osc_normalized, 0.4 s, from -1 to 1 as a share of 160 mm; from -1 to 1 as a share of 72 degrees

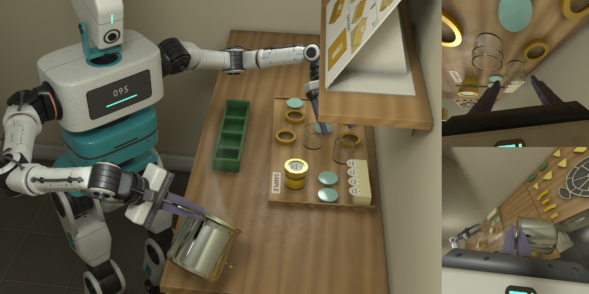R 634 -82 295, 19 74 -65, 17 -67 -72, 6. L 429 619 104, 68 -19 -70, 27 96 0, 86. Base. Camera 1497 -656 1290, -63 47 -61, 61 80 -1

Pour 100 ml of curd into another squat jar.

[0.000, 0.000, 0.000, 0.000, 0.000, 0.000, 1.00, 0.108, -0.023, -0.166, 0.000, 0.000, 0.000, -0.35, 0.000, 0.000, 0.000]
